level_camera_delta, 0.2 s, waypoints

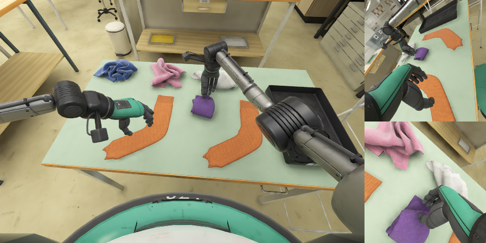R 102 527 493, -5 90 -44, 12 44 89, 28, tips 15 25 124, 21 68 125, 4 68 125, -12 68 121, -28 70 109. L -143 439 259, 0 100 0, -82 -1 -57, 54, tips 15 -12 124, 21 -81 126, 4 -81 125, -12 -81 121, -28 -83 109. Base. Head 0 54. Camera 1371, 0 84 54, 100 0 0

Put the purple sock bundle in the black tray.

R501489506501500500499t500500500i500499500m500500500r500500500l500500500 L500500500499500500499t500500500i500500500m500500500r500500500l500500500 B500500500 E500499
